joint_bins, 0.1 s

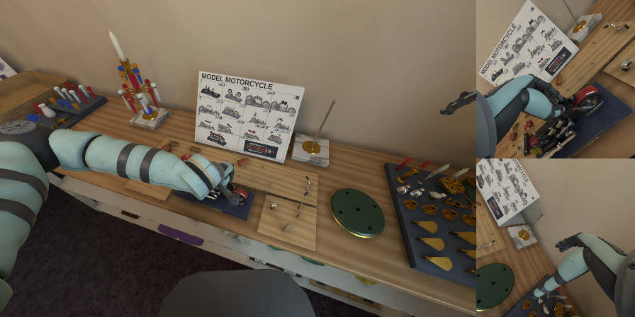R joints -18 90 56 114 123 -101 52, 373 -456 1149, 0 0 -100, 100 0 0, 81, tips 13 -10 103, 18 89 104, 3 90 105. L joints 84 44 -86 126 63 -89 115, 408 21 902, 1 0 -100, -93 36 -1, 5, tips 13 -32 103, 19 -49 104, 5 -50 104. Torso joints 243. Base. Head -2 44. Camera 133 -4 1363, 63 -2 -78, -3 -100 0

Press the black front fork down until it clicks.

128 128 128 128 128 128 128 255 128 128 128 128 128 128 128 128 128 129 128 128 128 129 128 128 68 128 130 128 128 128 128 128 128 128 128 128 128 128 128 128
